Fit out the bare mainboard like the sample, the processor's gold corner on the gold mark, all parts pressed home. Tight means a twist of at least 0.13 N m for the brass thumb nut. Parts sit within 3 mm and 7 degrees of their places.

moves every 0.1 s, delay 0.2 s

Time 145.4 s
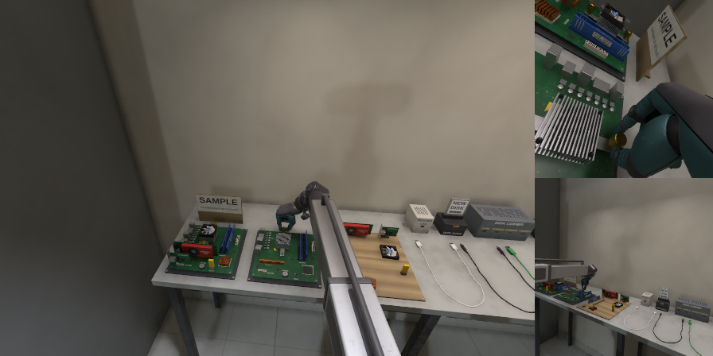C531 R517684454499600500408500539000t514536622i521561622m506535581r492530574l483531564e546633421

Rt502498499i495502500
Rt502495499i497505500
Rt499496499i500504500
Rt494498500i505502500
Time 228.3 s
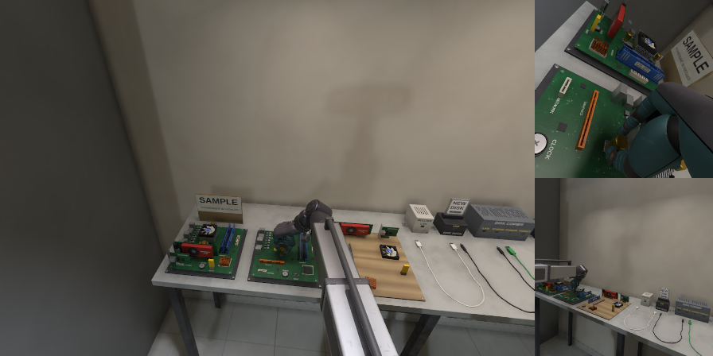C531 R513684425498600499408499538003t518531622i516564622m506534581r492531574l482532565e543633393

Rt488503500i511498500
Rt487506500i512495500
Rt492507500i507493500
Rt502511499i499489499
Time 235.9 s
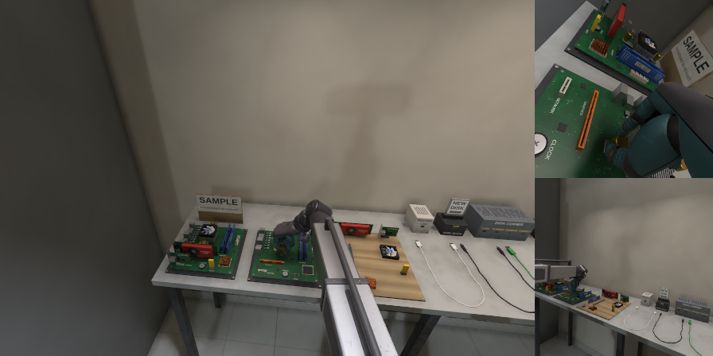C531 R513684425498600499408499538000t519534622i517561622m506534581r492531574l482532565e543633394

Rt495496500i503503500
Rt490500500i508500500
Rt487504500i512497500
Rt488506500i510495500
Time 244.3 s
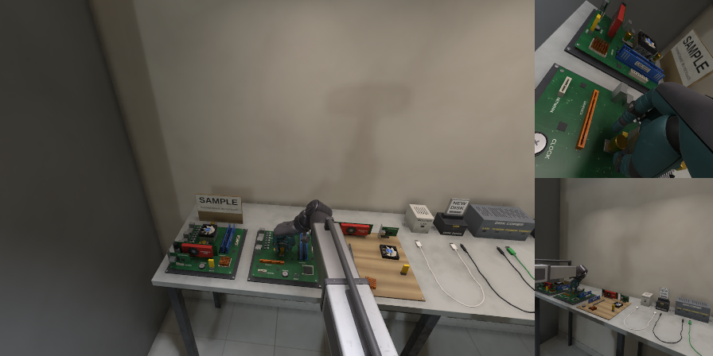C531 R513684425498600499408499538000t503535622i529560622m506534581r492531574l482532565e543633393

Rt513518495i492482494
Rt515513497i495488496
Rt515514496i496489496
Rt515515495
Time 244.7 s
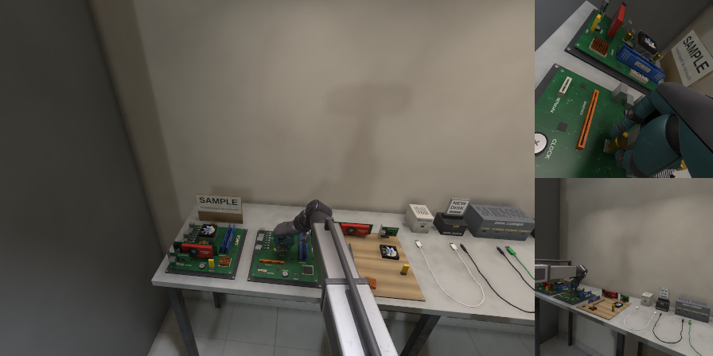C531 R513684425499600499408499538000t507535623i525555621m506535581r492531574l482532565e543633393

Rt514517493i496488495
Rt514518492i496487495
Rt513519491i496485494
hold
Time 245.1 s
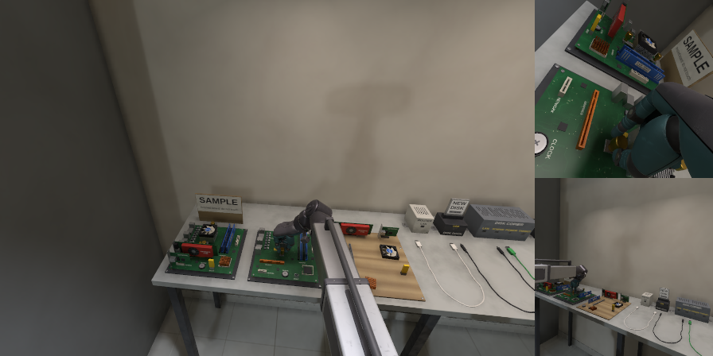C531 R513684425499600499408499538000t510535623i523557622m506535581r492531574l482532565e543633393

Rt510520491
hold
Rt503499499i496504500
Rt503496499i496507500
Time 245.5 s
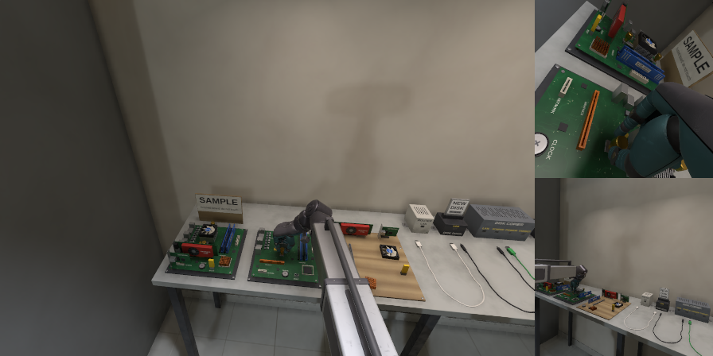C531 R513684425498600499408499538000t515534622i519559622m506534581r492531574l482532565e543633393

Rt501495499
Rt497497500i502503500
Rt490500500i508500500
Rt487504500i512497500
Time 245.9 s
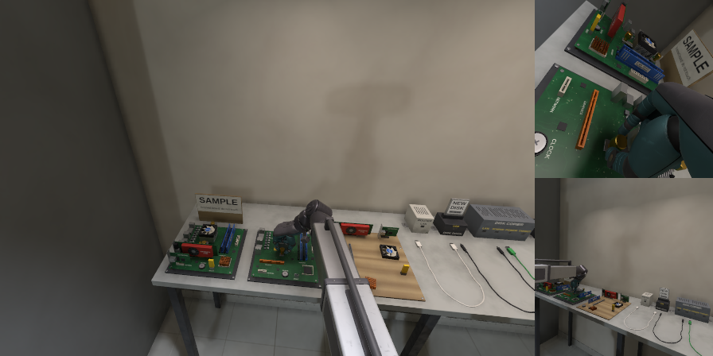C531 R513684425498600499408499538005t517530622i516565622m506534581r492531574l482532565e543633394

Rt488506500i511495500
Rt496508500i504492500
Rt506513498i496487497
Rt513518496i492482494
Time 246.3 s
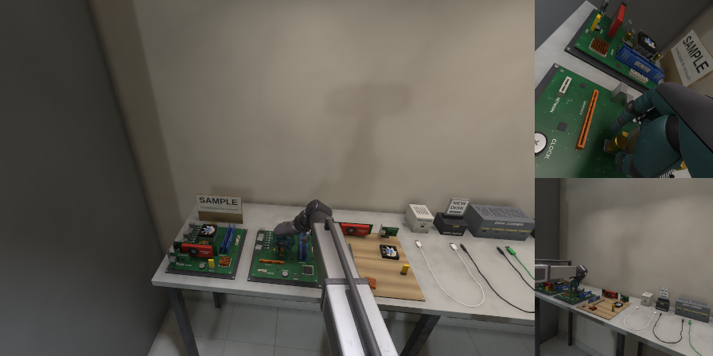C531 R513684425498600499408499538000t503535622i529561622m506534581r492531574l482532565e543633393

Rt516514497i494487496
hold
Rt514514495
Rt512516493i495487495
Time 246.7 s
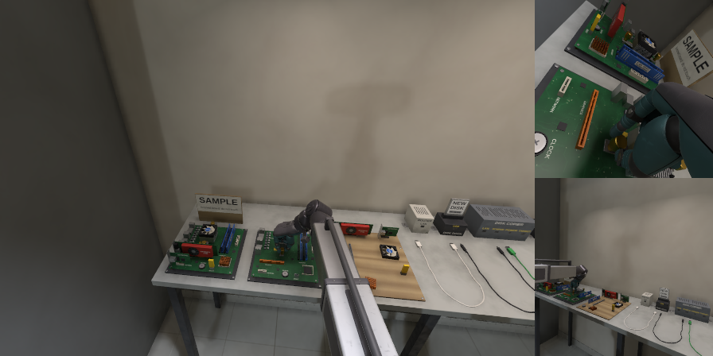C531 R513684425499600499408499538000t509535623i525555621m506535581r492531574l482532565e543633393

Rt513517492
Rt513518492i496486494
Rt512520491i497484494
hold
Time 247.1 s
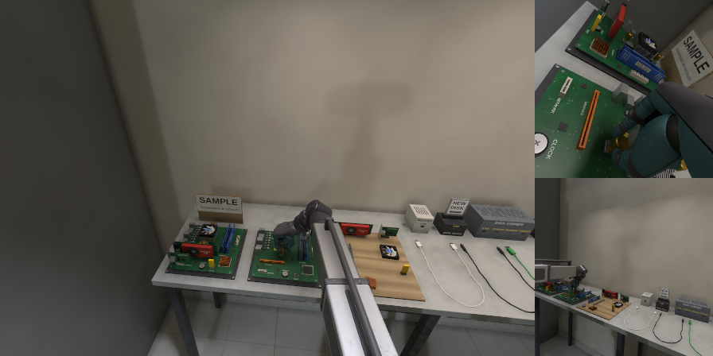C531 R513684425499600499408499538000t511534622i522557622m506534581r492531574l482532565e543633393

hold
Rt505519492i500483494
Rt503511495i499491497
Rt503500499i498502500
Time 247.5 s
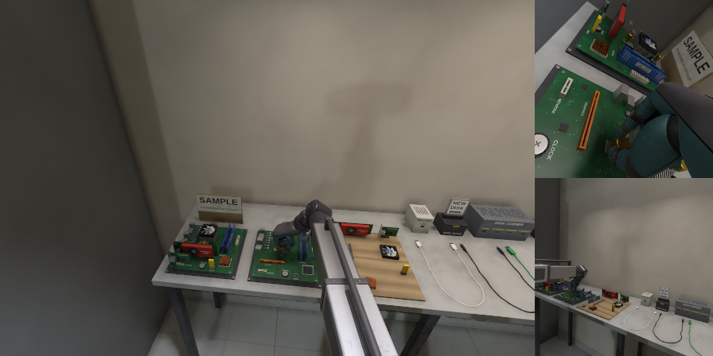C531 R513684425498600498408499538000t515534622i518559622m506534581r492531574l482532565e543633393

Rt504496500i499507501
Rt503496500
Rt501497500
Rt499499500
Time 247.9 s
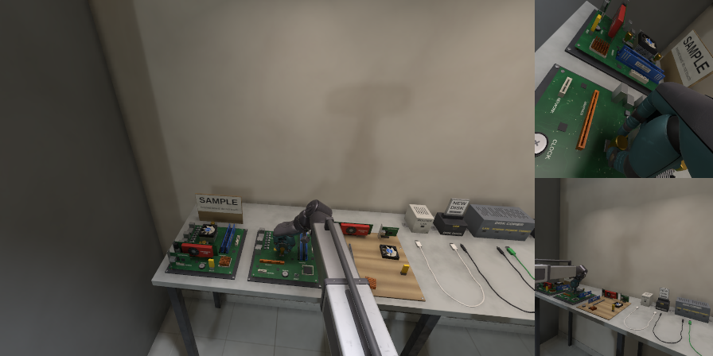C531 R513684425498600499408499538005t518530622i516565623m506534581r492531574l482532565e543633394

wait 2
Rt499500500m500501503r499500502l500500502
Rt498499500r499500504l500501505
Rt498501500i499502500m500502505l500501505
R501500500501501499500t499505500i500498500
R501500500502501498500t500506500
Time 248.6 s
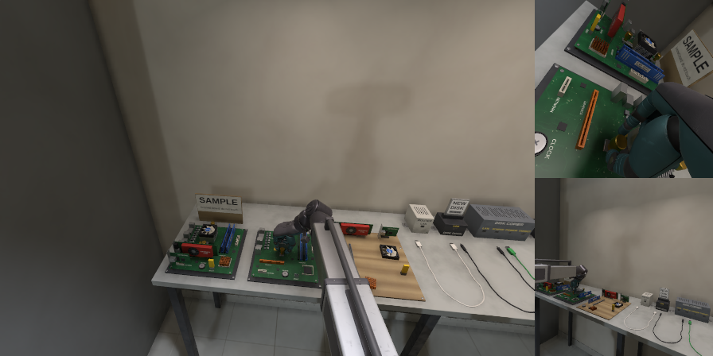C531 R513684425498600499408499538007t515529622i515566623m506536585r491531578l482532569e543633393

R500499500t500505500
Rt500500499i501496500
Rt500500499i501495499
Ri500499500
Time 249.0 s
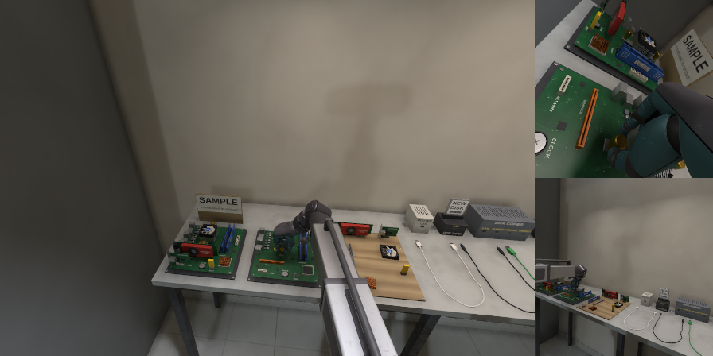C531 R513684425500600501408500539003t515532622i516563622m506537587r491531579l482532570e542632392

Rt501512496i501490498m500499499r500500498l500500499
Rt503526489i504476492m500498496r500499496l501499497
Rt505537480i507464483l501499496
Ri505464483m500498496r500499496l502499496
R501500501500503500500t506536480i504465483m500498496r500499496l502500496
R501500501500507500500t507535481i505467484m500498496r500499496l501500496
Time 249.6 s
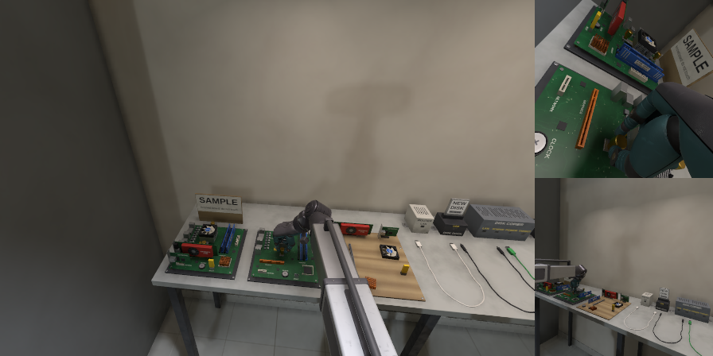C531 R513684425500600500408500539000t514535621i518560622m506534583r491530575l483531566e542632392

R501500501500508500500t507537479i506465482m500499496r500499496l501499496
R501500502500509500500m500499496r500499496l501499496
R502500502501508500500t509537479m500499496r500499496l500500496
R502500502501505500500t509537479i506465483m501499496r500499496
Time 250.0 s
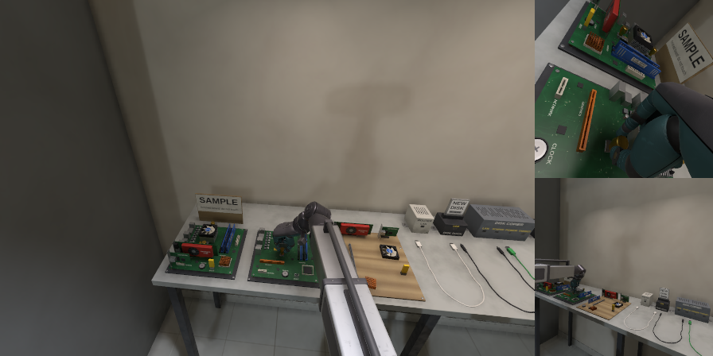C531 R513684425500600500412500548000t513535621i517560622m506533578r492529571l484531561e541632389

R502500502500504500500t510537479m501499496r500499496
R502500502500504500500m500500497r500500496l500500499
R502500502500503500500
R502500502500503500500t511537479m500501498r500500497
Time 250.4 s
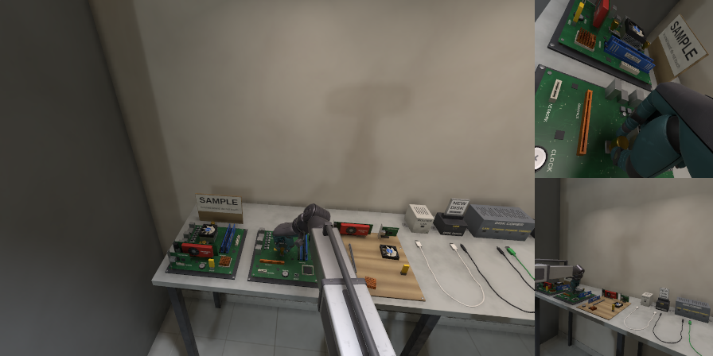C531 R513684425500600500416500555000t512535621i517560622m507531573r492528567l483531558e541632387

R502500503500506500500
R502500502501508500500
R502500502501509500500
R502500502500510501500
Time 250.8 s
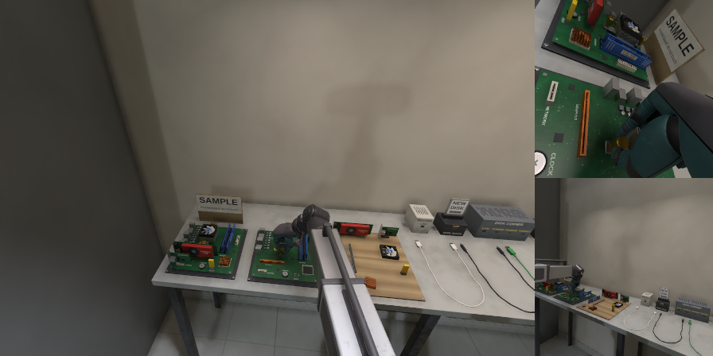C531 R513684425500600500420500560000t512535622i517560622m507532571r492528565l483531557e540632386

R502500502500510500500t512537479i506465483m500500499r500501498
R502500502500509500500
R502500502500508500500
R502500502500506500500
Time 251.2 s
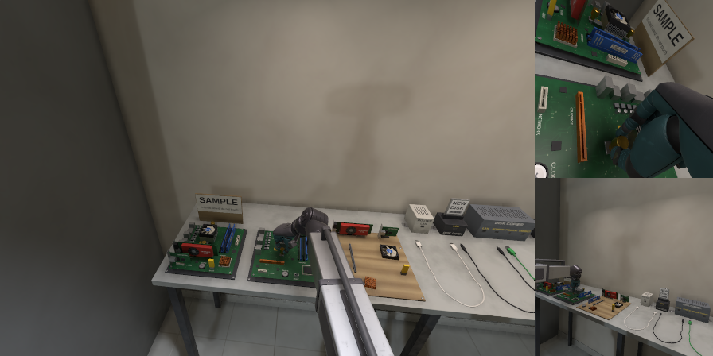C531 R513684425500600500430500571000t513535622i517560622m507532570r492528565l483531557e538632383

R502500502501504500500
R502500502501503500500
R502500502500503500500t512537478
R502500502500504500500
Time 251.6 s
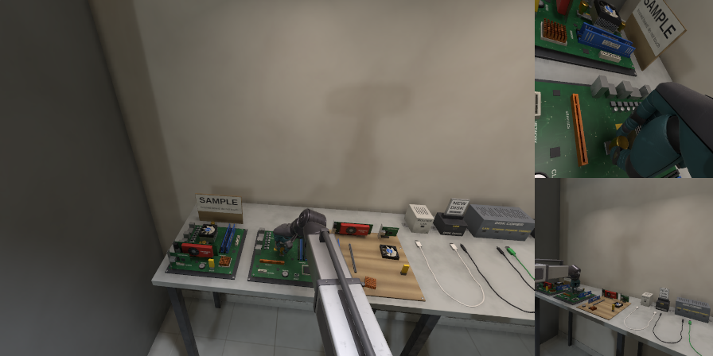C531 R513684425500600501434500575000t513535622i517560622m507532570r492529564l483531557e537632381

R502500502500506500500
R502500501500508500500
R502500501501509500500
R502500502501510500500
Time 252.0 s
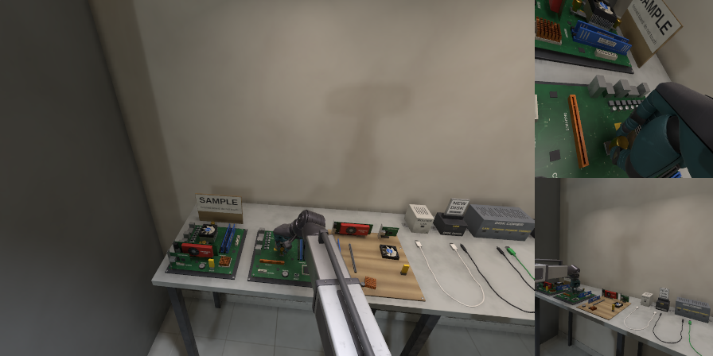C531 R513684425500600500439500579000t513535622i517560622m507532570r492529564l483531557e536632380

R502500502500510500500t513537478
R502500501500510500500
R502500501500508500500
R503501501500505500500
